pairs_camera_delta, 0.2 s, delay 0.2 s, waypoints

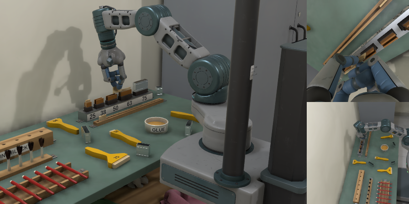R -145 -68 1741, 15 89 43, -75 -17 64, 0, tips 0 -10 158, -15 0 128, 0 8 157, 23 0 97. Base. Camera 615, 2 -95 -33

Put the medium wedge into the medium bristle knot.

position x=-23 y=+3 z=+2 rotation rx=-0.5 ry=+0.5 rz=-1.1 thumb thumb_x=+0 thumb_y=+7 thumb_z=-4 index index_x=-3 index_y=+0 index_z=-3 middle middle_x=+0 middle_y=-10 middle_z=-6 ring ring_x=+1 ring_y=+0 ring_z=+2 | base forward=+0 left=+0 turn_left=+0.0
